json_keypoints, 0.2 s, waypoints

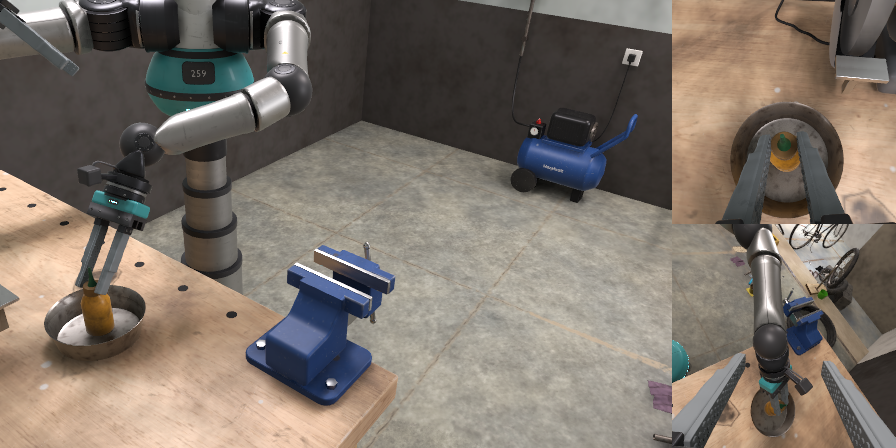R 405 -179 399, 20 74 -64, 92 7 38, 80. L 540 -160 99, 53 -35 -77, -54 -84 2, 26. Camera 1312 52 647, -84 18 -50, 18 98 6
{"right": {"points": [380.6, -267.9, 475.8, 358.5, -182.6, 380.2, 450.9, -175.2, 417.7]}, "left": {"points": [477.0, -117.4, 191.5, 527.6, -179.2, 99.0, 552.6, -140.3, 98.3]}}

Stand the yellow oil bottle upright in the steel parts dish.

{"right": {"points": [380.5, -267.9, 475.8, 358.4, -182.6, 380.2, 450.8, -175.2, 417.8]}, "left": {"points": [476.2, -117.5, 184.0, 534.0, -168.2, 91.3, 544.8, -151.4, 91.0]}}
